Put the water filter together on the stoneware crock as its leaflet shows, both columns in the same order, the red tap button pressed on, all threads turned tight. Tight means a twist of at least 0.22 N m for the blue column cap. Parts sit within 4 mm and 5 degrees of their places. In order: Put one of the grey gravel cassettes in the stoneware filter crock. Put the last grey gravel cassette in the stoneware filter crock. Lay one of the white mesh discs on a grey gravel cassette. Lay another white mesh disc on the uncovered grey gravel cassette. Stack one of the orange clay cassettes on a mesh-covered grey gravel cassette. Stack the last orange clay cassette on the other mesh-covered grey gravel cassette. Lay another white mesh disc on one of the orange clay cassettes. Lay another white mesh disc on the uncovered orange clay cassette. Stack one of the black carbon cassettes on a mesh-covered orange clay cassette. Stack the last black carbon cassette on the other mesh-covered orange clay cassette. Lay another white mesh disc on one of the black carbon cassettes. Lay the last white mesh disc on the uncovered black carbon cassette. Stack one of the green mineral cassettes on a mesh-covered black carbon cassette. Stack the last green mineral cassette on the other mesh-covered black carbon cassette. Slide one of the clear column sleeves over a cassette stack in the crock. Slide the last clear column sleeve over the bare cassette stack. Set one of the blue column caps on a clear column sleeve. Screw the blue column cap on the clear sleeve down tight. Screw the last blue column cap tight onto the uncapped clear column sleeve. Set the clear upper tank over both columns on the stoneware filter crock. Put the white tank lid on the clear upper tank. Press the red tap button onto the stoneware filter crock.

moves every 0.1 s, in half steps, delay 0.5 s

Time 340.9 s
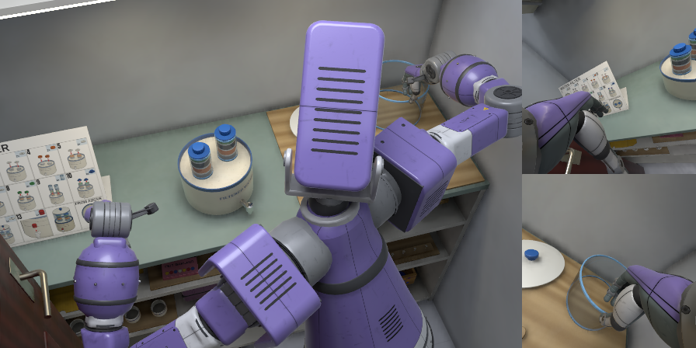C551 R601787557500600500483500598014t515535623i521563625m504565625r488564621e624710468 L409754419500600500560500420096t515513623i521394624m504394625r487393622e424745336

R500528500m500500501
R500514500
hold
R502500500
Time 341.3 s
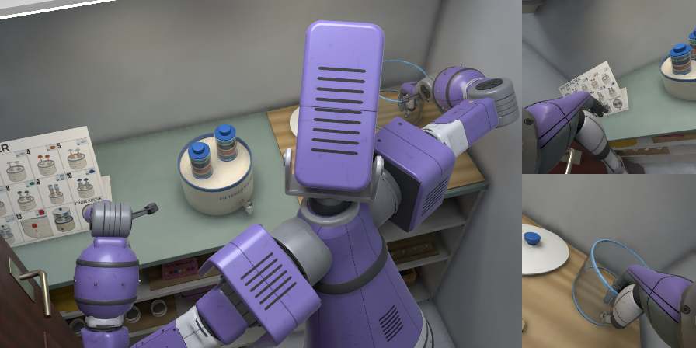C551 R601802557500600500483500598013t515535623i521562625m504564625r488564621e618711475 L409754419500600500560500420096t515513623i521394624m504394625r487393622e424745336

Rt500502501i500499501m500497500r500498500
Rt500504501i500497501m500495500r500495500
Rt500505500i500496500m500494500
Rt500506500i500494500m500494500r500495500
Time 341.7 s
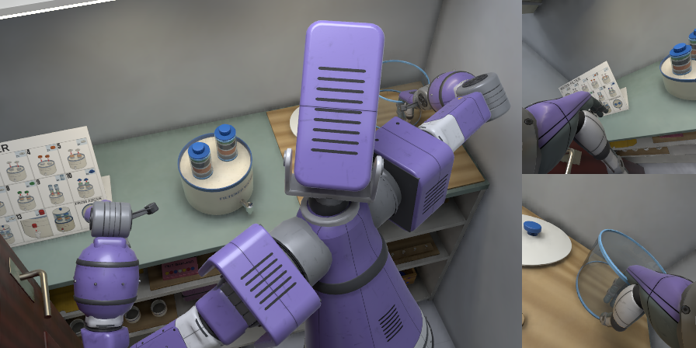C551 R601807557500600500483500598018t515530624i521563625m504563626r488564621e616711478 L409754419500600500560500420096t515513623i521394624m504394625r487393622e424745336

Rt500506500i500494500m500494500r500495500
Rt500505500i500494500m500494500r500495500
Rt500506500i500493500m500495500r500500499
Rt501508497i500495498m500498498r500498499
Rt503523490i499489494m501494496r500496498
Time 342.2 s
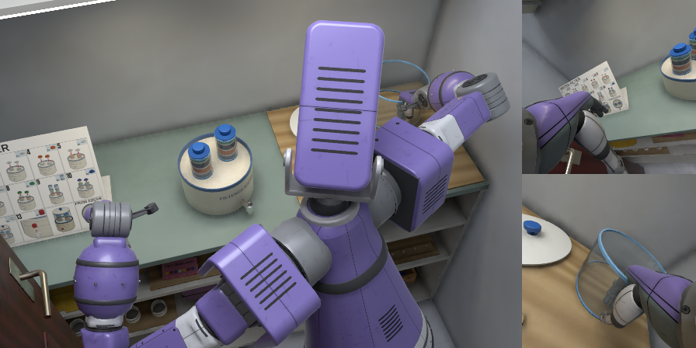C551 R601807557500600500483500598010t515534625i521560626m504558626r488559622e616711478 L409754419500600500560500420096t515513623i521394624m504394625r487393622e424745336

Rt505535481i498482490m501490494r501495498
Rt505537479i498480490m501488494r501494498
Ri498480490
Rm500488494
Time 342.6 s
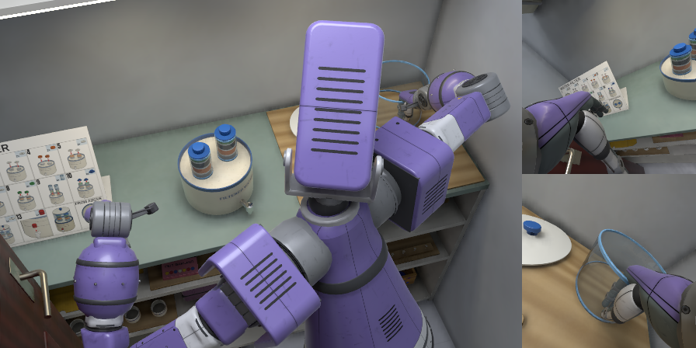C551 R601807557500600500483500598000t515538625i521554626m504554627r487557622e616711478 L409754419500600500560500420096t515513623i521394624m504394625r487393622e424745336

hold
hold
hold
hold
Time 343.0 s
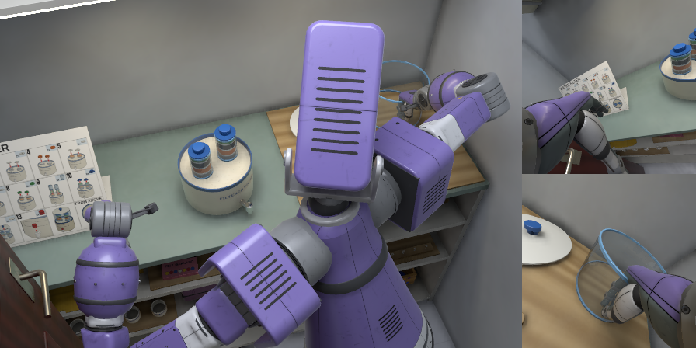C551 R601808557501600500482500598000t516541624i524553625m505553625r488557621e616711478 L409754419500600500560500420096t515513623i521394624m504394625r487393622e424745336

R500498502
hold
hold
R502484502
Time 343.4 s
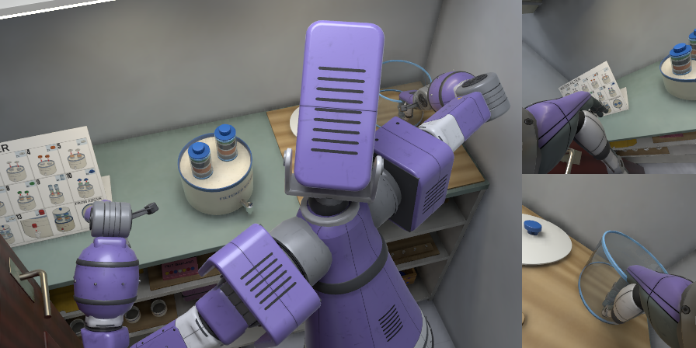C551 R601808557500600500482500598000t515541624i520553625m503553625r488555621e616711478 L409754419500600500560500420096t515513623i521394624m504394625r487393622e424745336

R502464502
R500440500t504533482i500481491m502490494
R496420499t504534481i500480490m502490494
R489410495502498502500t505536479i500479489m502489494
R482412490502496502500
R469420484502494502500
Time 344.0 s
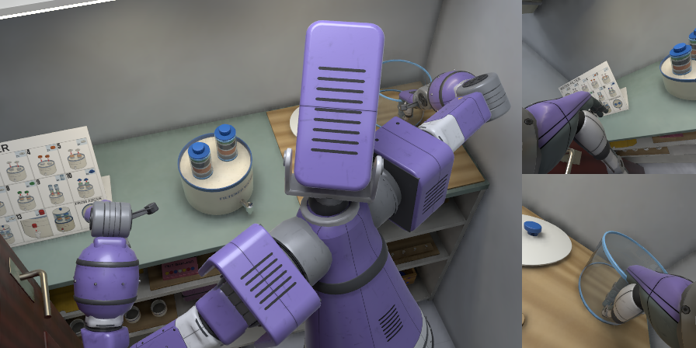C551 R602805557500600500483500598000t515541624i520553625m503552625r488555621e618711476 L409754419500600500560500420096t515513623i521394624m504394625r487393622e424745336

R456426478502492502500
R445438471502492500500
R437448467502490500500
R432462463502488502500
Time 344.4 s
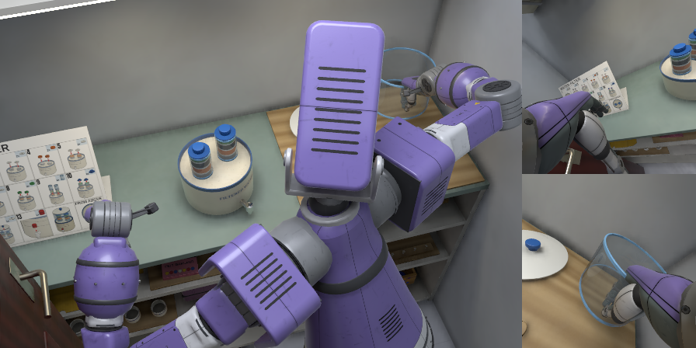C551 R600789556500600500482500598000t515541624i520553625m503552625r488554621e624709467 L409754419500600500560500420096t515513623i521394624m504394625r487393622e424745336

R428470462502488502500
R426474460502488502500
R425474458502488502500e501506496
R423474458502488502500
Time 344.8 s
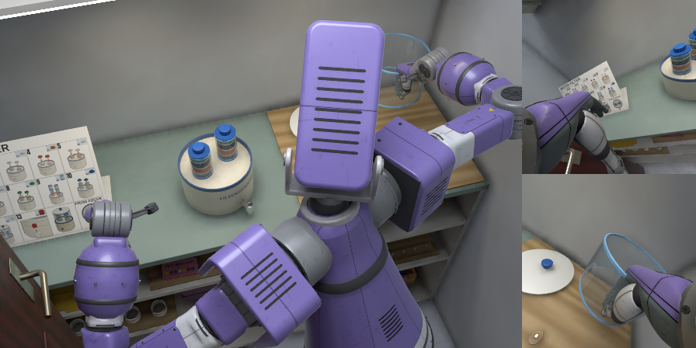C551 R590774551500600500477500597000t515541624i520553625m504552625r488554621e628707461 L409754419500600500560500420096t515513623i521394624m504394625r487393622e424745336

R426476460503488504500t504536480
R423474458503488504500
R428476460502488502500
R426474460502488502500
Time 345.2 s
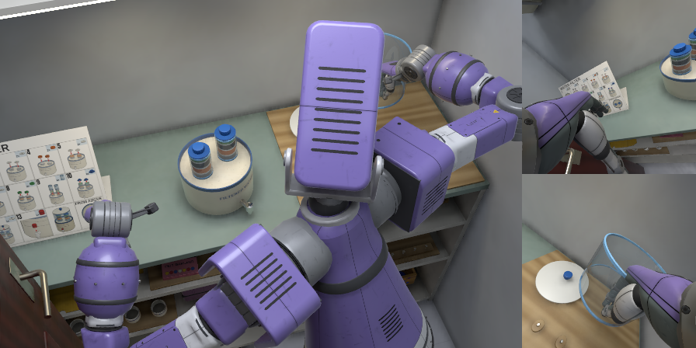C551 R575768542500600501468499595000t515541624i520553625m504552625r488554621e628706460 L409754419500600500560500420096t515513623i521394624m504394625r487393622e423745336

R426474460504488501500
R428476460502488502500
R426476460502488502500
R425476458502488502500
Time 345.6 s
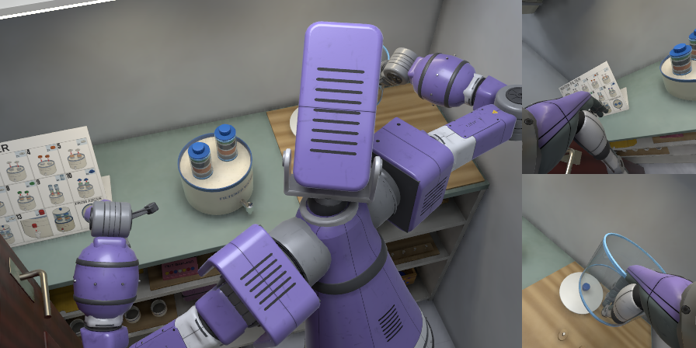C551 R558763534498600502460497592000t515541624i520553625m504552625r488554621e627706463 L409754419500600500560500420096t515513623i521394624m504394625r487393622e423746336

R426476460502488502500
R426474460504488501500
R425474458504488501500
R425474458504486501500
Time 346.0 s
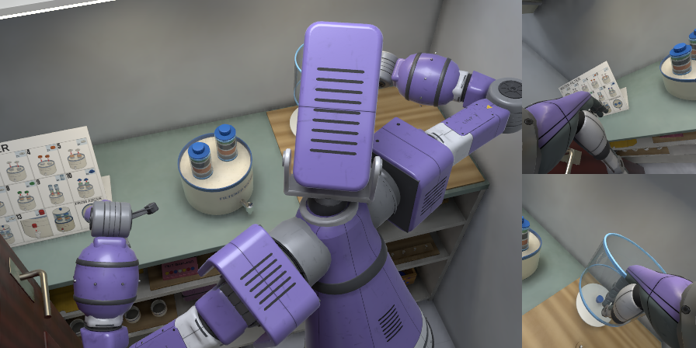C551 R542758525497600503452496588000t515541624i520553625m504552625r488554621e622706470 L409754419500600500560500420096t515513623i521394624m504394625r487393622e423746336

R426476460502486502500
R426474460503488504500t503536480r500498499e442490547
R428474460503490504500e435484544
R428474460505488503500
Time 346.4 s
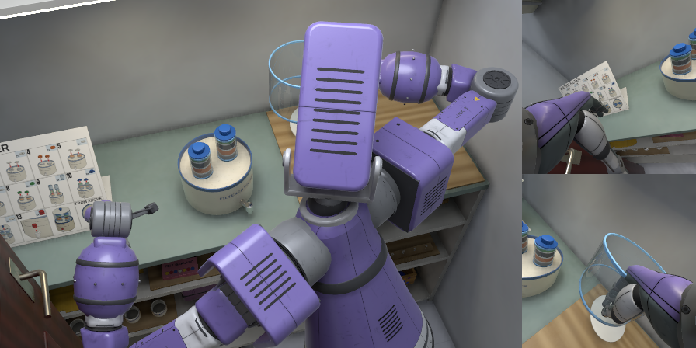C551 R526753516497600504445495583000t515541624i520553625m504552625r488554621e614707479 L409754419500600500560500420096t515513623i521394624m504394625r487393622e423746336

R427480458504488501500
R425474458504488501500
R426476460502488502500
R423482458503488504500e419484528
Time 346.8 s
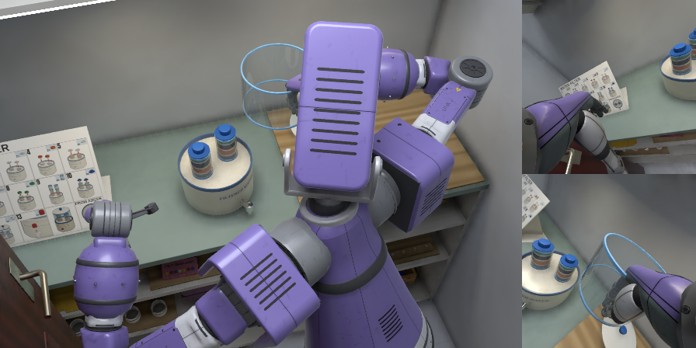C551 R510747507495600504437493578000t515541624i520553625m504552625r488554621e602705490 L409753419500600500560500420096t515513623i521394624m504394625r487393622e424745336

R425490458503488504500e414484520
R428504460502490502500e416494518
R432520463502492502500e421504513
R452528473
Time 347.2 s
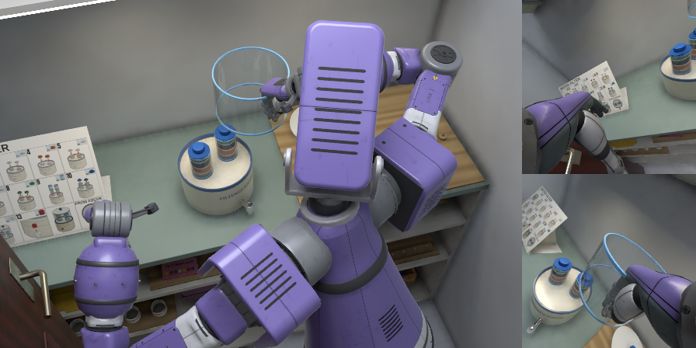C551 R494743498495600506431492572000t515541624i520553625m504552625r488554621e585703498 L409754419500600500560500420096t515513623i521394624m504394625r487393622e424745336

R473524484503498504500
R491516493
hold
hold
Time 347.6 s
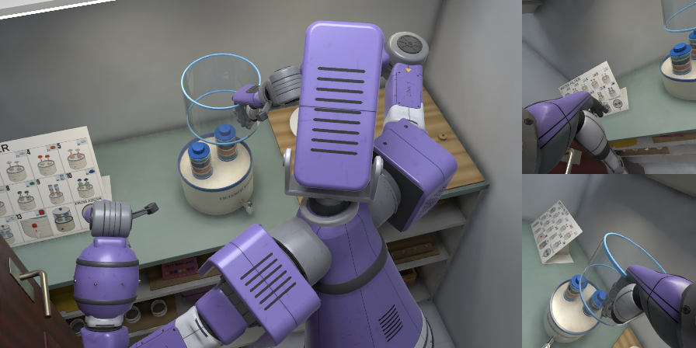C551 R478743489494600505425492566000t515541624i520553625m504552625r488554621e567701502 L409754419500600500560500420096t515513623i521394624m504394625r487393622e423746336

hold
R500496498498500498500
R499498496495500495500
R499508496497500494500
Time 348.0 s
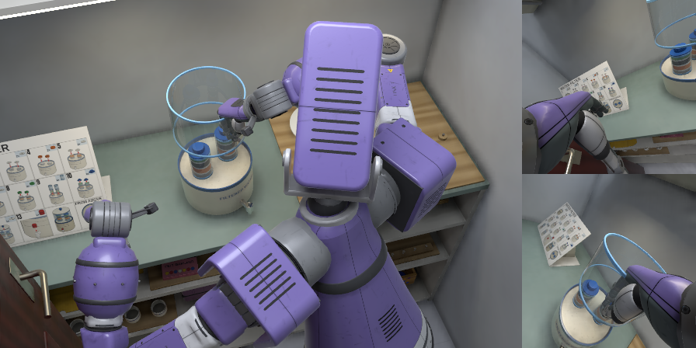C551 R472747486493600506424491565000t515541624i520553625m504552625r488554621e562703502 L409754419500600500560500420096t515513623i521394624m504394625r487393622e423745336

R500524498
R502548500
R502566500
R500574500e502534500
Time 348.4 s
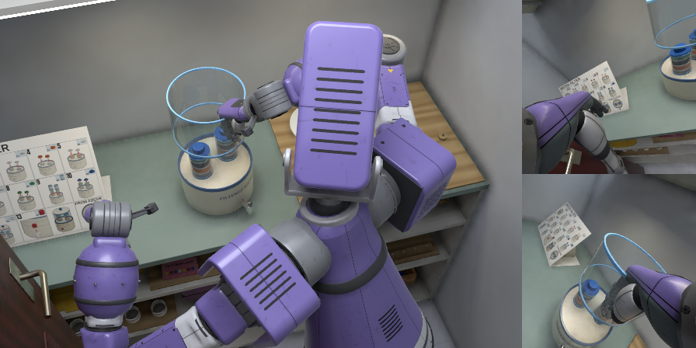C551 R472747486494600504424493565000t515541624i520553625m504552625r488554621e562703502 L409754419500600500560500420096t515513623i521394624m504394625r487393622e423745336

R500574500t502536480i499480490m501488493r500498500e500532498
R500570498
R500562498
R500546500
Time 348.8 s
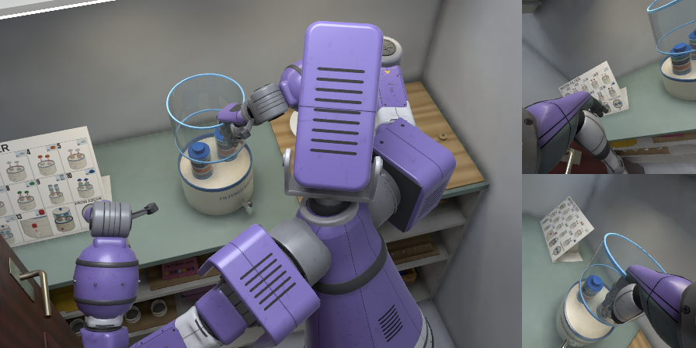C551 R472755486497600503424496565000t515541624i520553625m504552625r488554621e561708503 L408754419500600500560500420096t515513623i521394624m504394625r487393622e423745336

R500526500t502536479i498481491m504488493r501497499
R502518500
R502514500
R500508500i500479489m500489493r500497499
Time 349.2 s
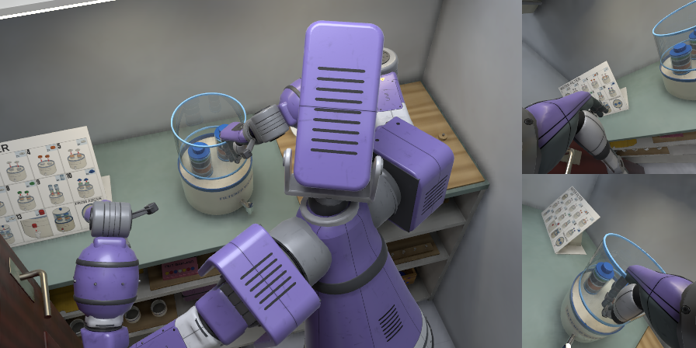C551 R472771486497600503424496565000t514541624i522553625m501552625r487554621e560715502 L409754419500600500560500420096t515513623i521394624m504394625r487393622e424745336

hold
hold
R500502498500500500500t501528486i500485493m499492496r500498499
Rt500510497i500495498m499497499r500499500
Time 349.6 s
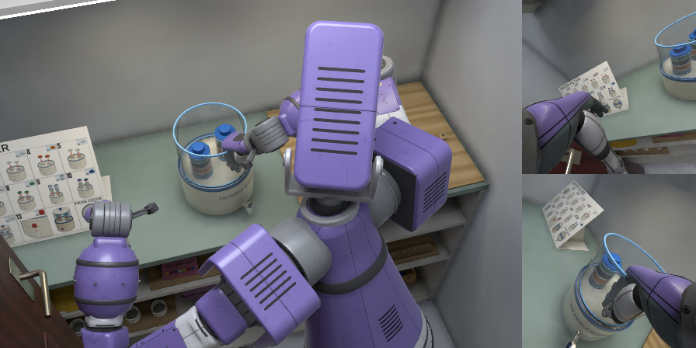C551 R472778486497600503424496565000t514541624i519553625m506552625r488554621e560718502 L409754419500600500560500420096t515513623i521394624m504394625r487393622e424745336

Rt500499500i499500500m500501500r500501500
Ri498501500m501501500r500502500
Rt500499500i499502500m501502500r500502500
Rt500499500i499502500m501502500r500503500
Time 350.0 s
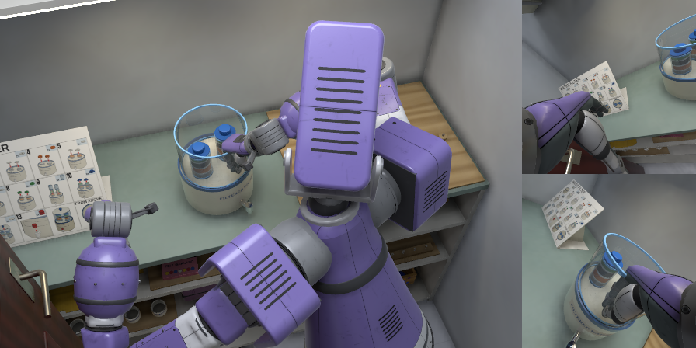C551 R472778486497600503424496565000t514540624i521553625m506551625r487554621e560718502 L409754419500600500560500420096t515513623i521394624m504394625r487393622e424745336

Rt500495500i499506500m500506500r500506500
Rt500490500i500509500m500509500r500509500
Rt501492500i501507500m498509500
R502502500t501496500
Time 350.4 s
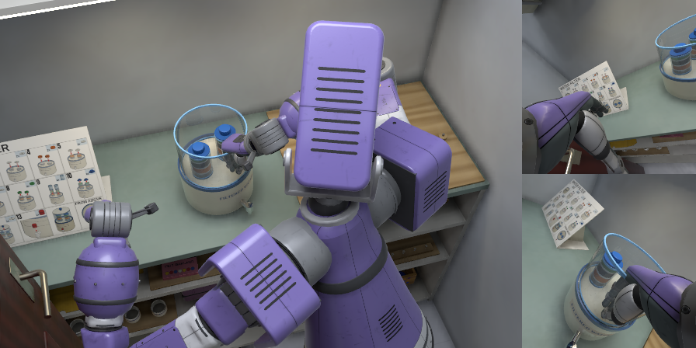C551 R472778486497600503424496565001t514538624i521555625m506553625r487556621e560718502 L409754419500600500560500420096t515513623i521394624m504394625r487393622e424745336

hold
Rm499501500
R500500500
R500486500
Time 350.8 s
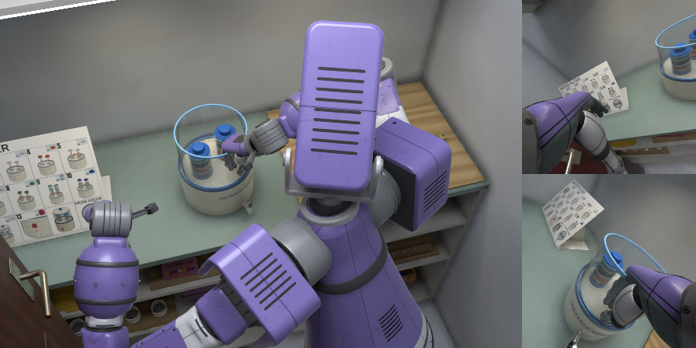C551 R472778486496600503424496565015t514532625i520562625m506560625r487563621e560718502 L409754419500600500560500420096t515513623i521394624m504394625r487393622e424745336

R502466500
R500436500e503462504
R500410500500500500500e503448504
R500400500e503446504
R500406500e502452502
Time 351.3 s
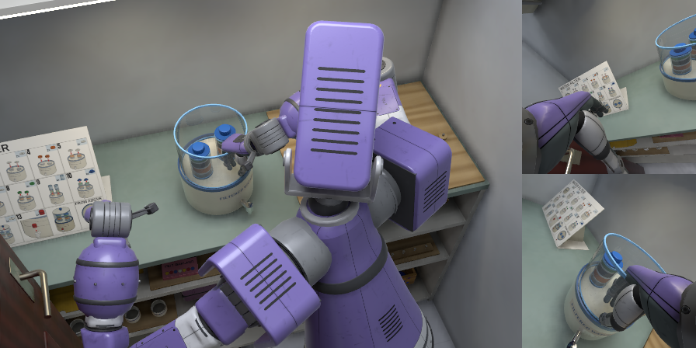C551 R472778486497600502424496565020t515529625i521564625m504564625r487565622e560718502 L409754419500600500560500420096t515513623i521394624m504394625r487393622e424745336

R500428500
R500450500
R500480500
R498492502
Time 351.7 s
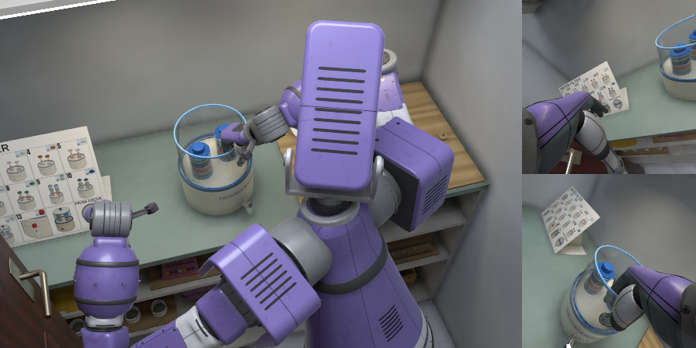C551 R472765486496600503424495565020t515530625i521564625m504564625r487565622e561711502 L409754419500600500560500420096t515513623i521394624m504394625r487393622e424745336

hold
R500500500
hold
hold
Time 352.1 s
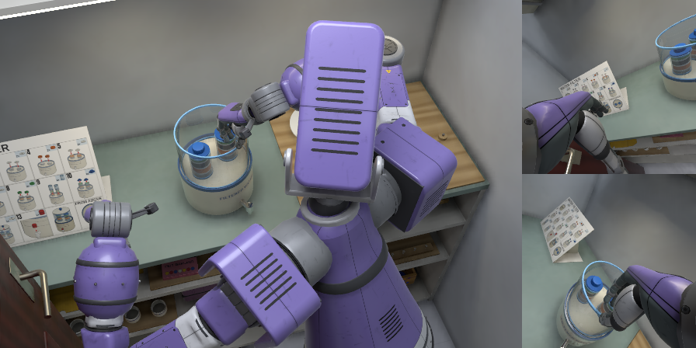C551 R472749485496600503424496565020t515530625i521564625m504564625r487565622e561703502 L409754419500600500560500420096t515513623i521394624m504394625r487393622e424745336

hold
R500502498
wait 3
Rt500499500i500502500
Rt499490502i501513503m500507502r501495497
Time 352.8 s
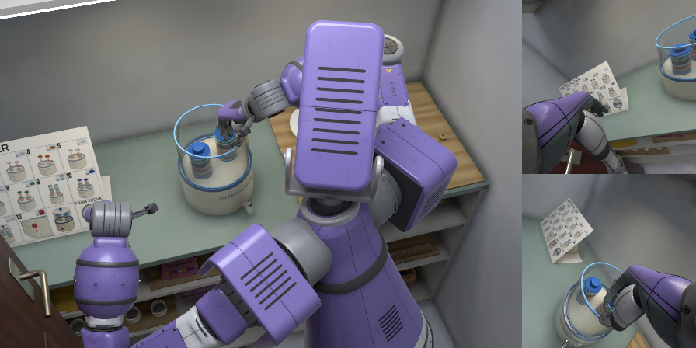C551 R472748486497600503424496565020t515530625i521564625m504564625r487565622e561703502 L409754419500600500560500420096t515513623i521394624m504394625r487393622e424745336

Rt499475502i502527502m500520503r502482485
Rt500465500i502532500m501530502r503473463
Rt501468496i502528496m502530499r502481453
Rt501480496i501517496m502523497r501493465
Rr500502483
Rr500501493
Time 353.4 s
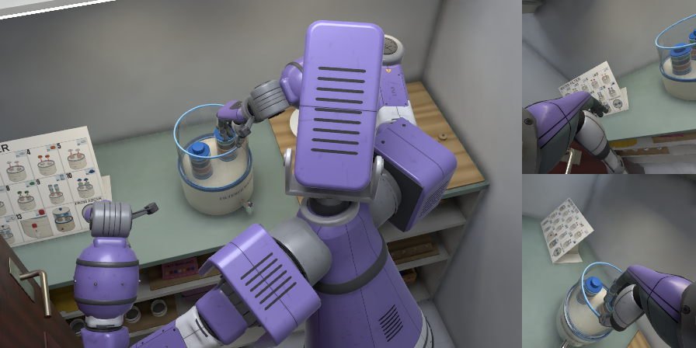C551 R472749485497600503424496565031t515524626i521572627m504568626r488562620e561703502 L409754419500600500560500420096t515513623i521394624m504394625r487393622e424745336

Rm500502500r500501496
hold
hold
hold
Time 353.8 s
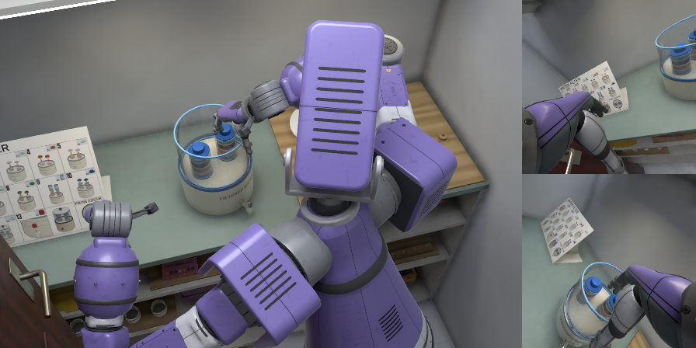C551 R472749485497600503424496565096t515489623i523602626m506603626r490539571e561703502 L409754419500600500560500420096t515513623i521394624m504394625r487393622e424745336

hold
hold
hold
hold
hold
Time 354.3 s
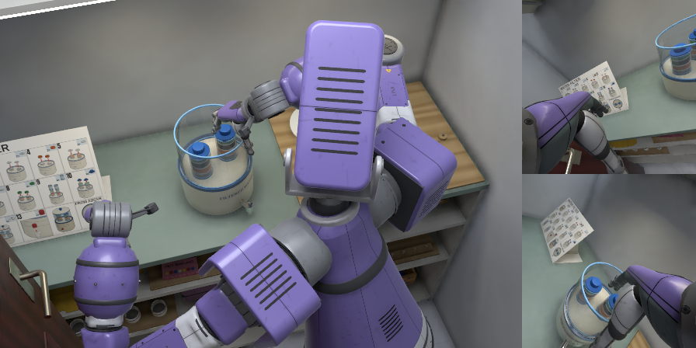C551 R472749485497600503424496565096t515488623i523604625m506606625r490540566e561703502 L409754419500600500560500420096t515513623i521394624m504394625r487393622e424745336

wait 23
R500484502
R505468507t500508502i500497501m500497500
R525462531500502500500t500514502i500491501m500492500
R547472558500506500500t500516501i500488500m500488500
R564504580498508498500t500512500i500490499m500488500
R573538591498508498500t500510500i500491499m500488500e596520482
R576554592500508498500t500512500i500489500m500488500e592520477
R573554591500510500500t500514500i500487500m500488500e581520472
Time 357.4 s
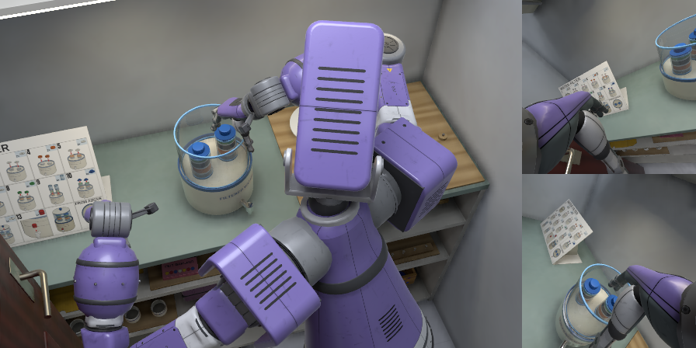C551 R473744487497600503424496565096t515491624i523603625m506605625r490540566e564701502 L408754419500600500560500420096t515513623i521394624m504394625r487393622e424745336

R573554591500510500500t500505500i500488500m500488500e571518472
R573554591500510498500t500503500i500495500m500495500e559514473
R573556591500508498500t500502500i500496500m500495500e549514475
R574554593500508500500m500497500e537510479
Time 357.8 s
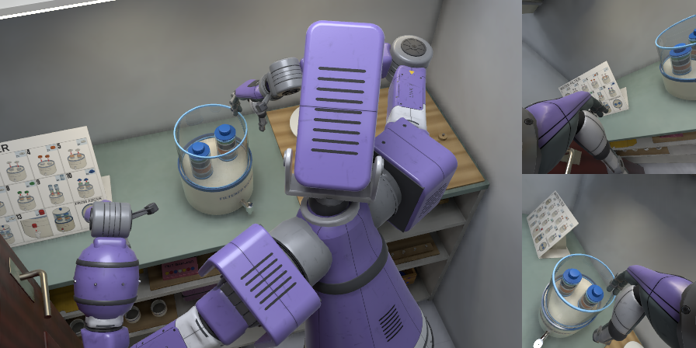C551 R487748504498600502428497569066t515508625i523588625m506589625r490540566e584704498 L409754419500600500560500420096t515513623i521394624m504394625r487393622e423746336

R571556591500510500500t500501500m500498500e528506484
R571554591500510500500t500511498i500494499m500494498r500500498
R574552593500510500500t500503499i500499500m500498499r500500499
R575560590500510498500t499500500i500501500m501500500r500500501
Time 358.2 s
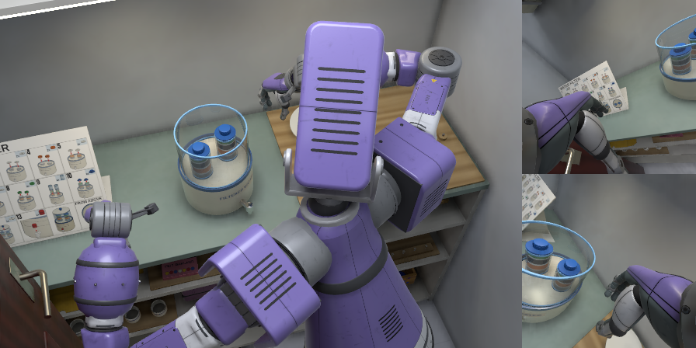C551 R503759524499600501433498574045t515517625i523576625m506577626r490540566e597708493 L409754419500600500560500420096t515513623i521394624m504394625r487393622e424745336

R568568583500508498500m500502501r500500501
R561580576500508500500t500497501
R545590558500506500500
R530594540
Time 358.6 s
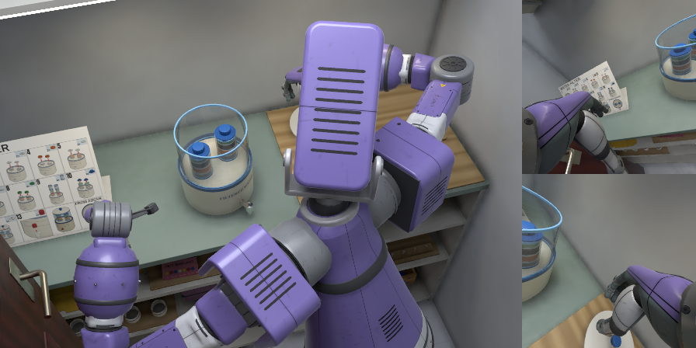C551 R517769541499600501437499578038t515520624i523573625m506574625r490540566e601709490 L409754419500600500560500420096t515513623i521394624m504394625r487393622e423745336

R515578520502502500500
R505550505
R500524500
hold
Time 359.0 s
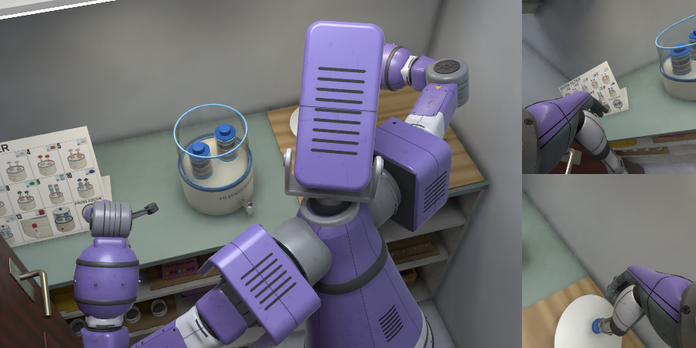C551 R534787561500600500443500582039t515520624i523574625m506574625r490540566e597714492 L409754419500600500560500420096t515513623i521394624m504394625r487393622e424745336

hold
hold
hold
hold
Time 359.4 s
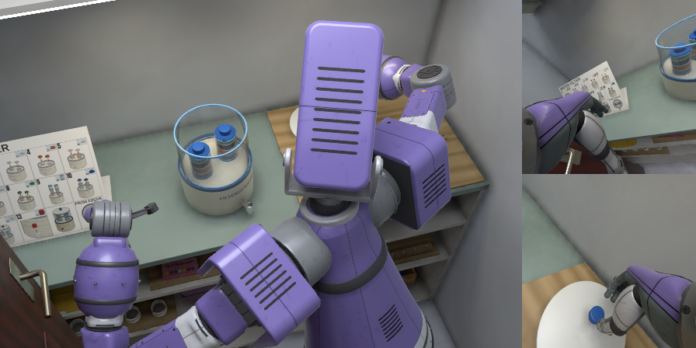C551 R537801565500600500444500583039t515520625i523574625m506574625r490540566e592719494 L409754419500600500560500420096t515513623i521394624m504394625r487393622e423745336

R498498500
hold
R498500500
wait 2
R500510500
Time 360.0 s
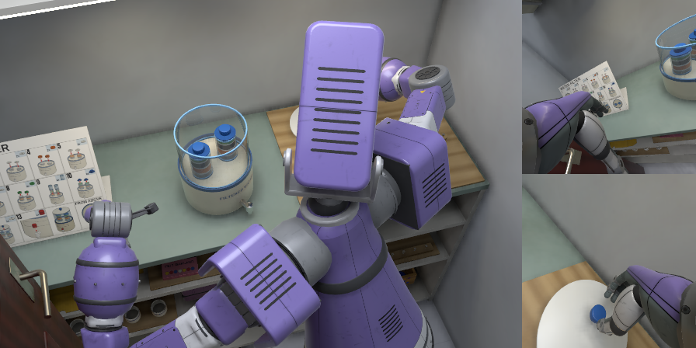C551 R537801565500600500444500583039t515520625i523574625m506574625r490540566e592719494 L409754419500600500560500420096t515513623i521394624m504394625r487393622e423745336

R500520500
R500530500
R500534500e483508506
R500528500
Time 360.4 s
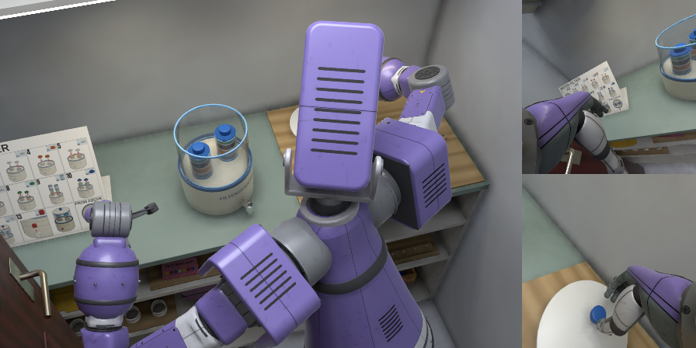C551 R537801565500600500444500583039t515520625i523574625m506574625r490540566e592719494 L409754419500600500560500420096t515513623i521394624m504394625r487393622e424745336

R500518500t500504500i500498500m500497500
R502514500t500509500i500493500m500492500
R500508500t500513500i500489500m500488500
Rt500505500i500489500m500490500
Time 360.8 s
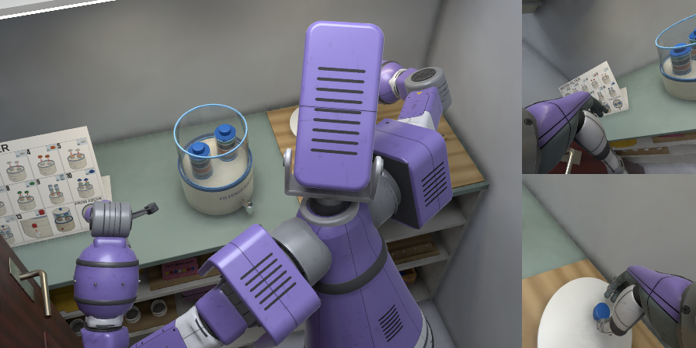C551 R537807565500600500444500583039t515520625i523574625m506574625r490540566e589721495 L409754419500600500560500420096t515513623i521394624m504394625r487393622e423745336

Rt501505499i500501500m500500499
Rt501514495i499499498m500497497r500500497
Rt502523493i499496498m500494496
R500498500t502521493i499492497m500491496r500500497
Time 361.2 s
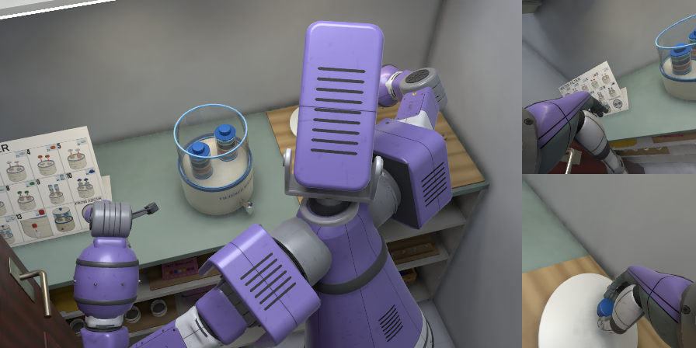C551 R537810565500600500444499583028t515525625i523569625m506568626r490540566e588722495 L409754419500600500560500420096t515513623i521394624m504394625r487393622e423745336

R500484500t502520494i499489498m500488496r500500497
R500462502
R500426502r500500497
R500398500r500501497
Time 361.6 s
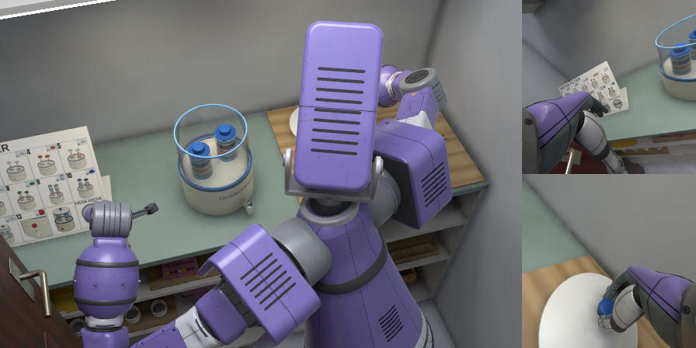C551 R537810565500600500444500583026t515528624i524569625m506569625r490540564e588722495 L409754419500600500560500420096t515513623i521394624m504394625r487393622e423745336

R500380498
R498374498r500501497
R497370496
R493368491498498498500
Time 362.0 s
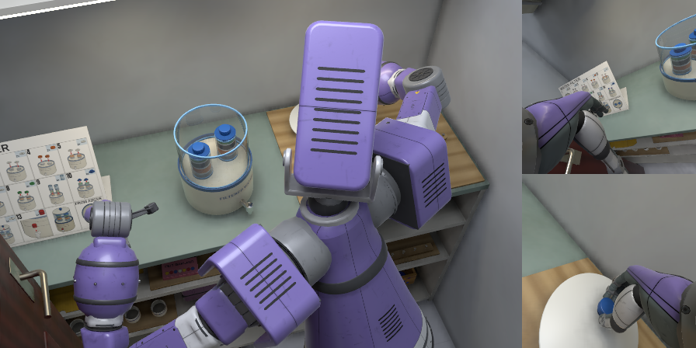C551 R537802566500600500444499583025t516528624i524569625m506568625r490540561e592719494 L409754419500600500560500420096t515513623i521394624m504394625r487393622e423745336

R480380475498494498500i498490497r500501499
R463390455498490500500
R446412431498486500500
R431436413500482500500e502482500
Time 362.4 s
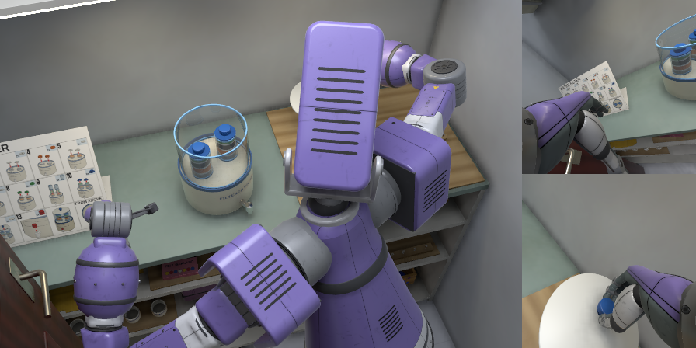C551 R536775565500600501444499583025t516528624i524569625m506568625r490542557e599711491 L409754419500600500560500420096t515513623i521394624m504394625r487393622e423745336

R424460406500480500500
R417470403498478500500
R412478407498478500500
R405478413498478500500
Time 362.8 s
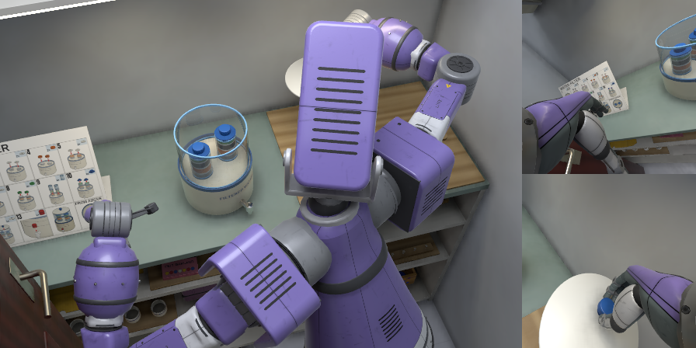C551 R529752556500600500438500579025t516528624i523568625m506568625r490543556e602707489 L409754419500600500560500420096t515513623i521394624m504394625r487393622e423745336

R399478417498478500500
R397478426498478500500e430482532
R389478433500478500500e416476532
R387478441500478500500
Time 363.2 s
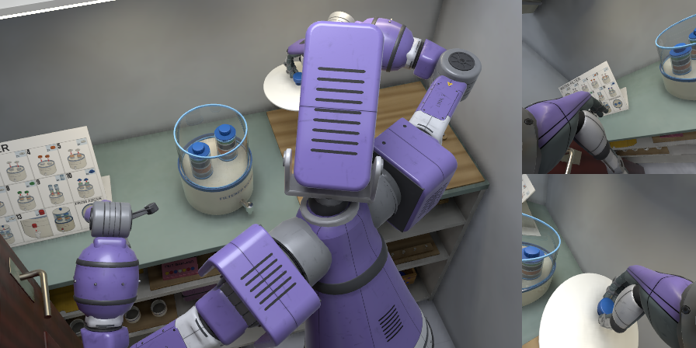C551 R512745536500600501427500568025t516528624i523569625m506568625r490543556e599705491 L409754419500600500560500420096t515513623i521394624m504394625r487393622e423745336

R385484446498478500500
R388492449498480500500
R394508452500484502500
R407524455502486502500e414500504
